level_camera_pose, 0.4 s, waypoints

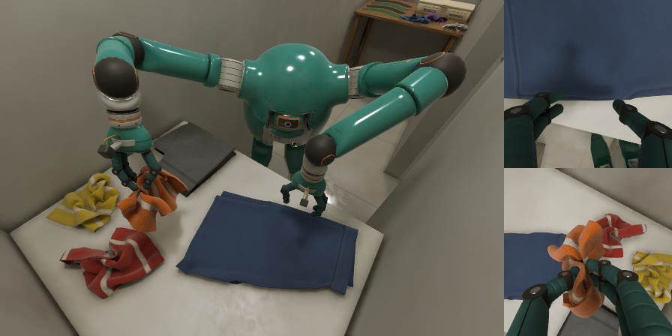R -259 441 328, -6 94 -32, -99 -3 10, 6, tips 0 -18 146, 12 5 147, -12 4 146. L 162 603 370, -1 100 0, -92 -1 39, 72, tips 0 45 146, 12 -44 147, -12 -44 147. Base. Camera 1490, 2 76 65, 100 -2 0
R435610332494594468401497510006t500500500i500500500m500500500 L541651343499600500408499539072t500500500i500500500m500500500 B500500500

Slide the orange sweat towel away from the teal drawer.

R436605329494592462400497509000t500531484i500478487m500478488
